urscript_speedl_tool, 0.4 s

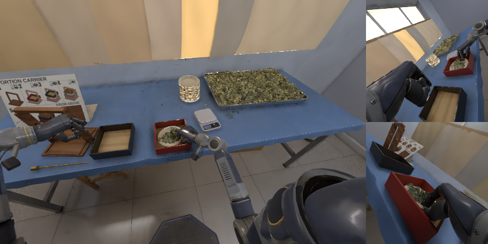R -18 590 420, -42 86 29, -63 -50 60, 3, tips 14 34 125, 24 50 126, 6 53 125, -10 41 60, -22 41 54. L -383 406 321, 36 85 39, -58 53 -62, 0, tips 21 -44 80, 17 -47 124, 6 -43 75, -10 -40 66, -22 -38 60. Base. Head -12 47. Camera 1382, 0 73 68, 100 0 0

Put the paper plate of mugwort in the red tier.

speedl(in_tool([-0.001, -0.010, 0.014, 0.25, -0.02, 0.01]), a=5) # right
rq_move(255) # right
set_thumb([0.000, 0.000, 0.000]) # right
set_index([0.000, 0.000, 0.000]) # right
set_middle([0.000, 0.000, 0.000]) # right
set_ring([0.000, 0.000, 0.000]) # right
set_little([0.000, 0.000, 0.000]) # right
speedl(in_tool([0.000, 0.000, 0.000, 0.00, 0.00, 0.00]), a=5) # left
rq_move(255) # left
set_thumb([0.000, 0.000, 0.000]) # left
set_index([0.000, 0.000, 0.000]) # left
set_middle([0.000, 0.000, 0.000]) # left
set_ring([0.000, 0.000, 0.000]) # left
set_little([0.000, 0.000, 0.000]) # left
set_base([0.000, 0.000, 0.000])
set_head([0.00, 0.00])
